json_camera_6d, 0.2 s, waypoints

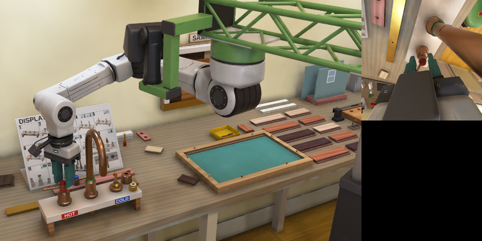R -344 175 1352, -3 91 41, 88 22 -42, 33. Base. Camera 1670, 3 -91 -41
{"arm": {"position": [-0.344, 0.175, 1.352], "rotation": [0.476, -0.348, 0.807, 0.879, 0.225, -0.421], "gripper": 0.033}, "base": [0.000, 0.000, 0.000]}

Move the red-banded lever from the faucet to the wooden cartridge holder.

{"arm": {"position": [-0.343, 0.185, 1.357], "rotation": [0.477, -0.348, 0.807, 0.878, 0.225, -0.421], "gripper": 0.033}, "base": [0.000, 0.000, 0.000]}
